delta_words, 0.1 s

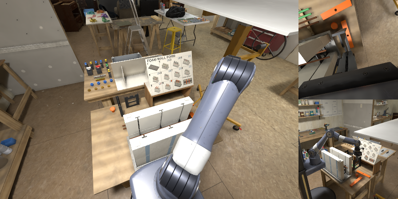R 430 544 562, 1 100 0, 94 -1 34, 4. Base. Head -20 47. Camera 920, 0 73 68, 100 0 0

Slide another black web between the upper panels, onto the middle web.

R left 28 up 42 near 15 tipaway 0 close 4 B500500500
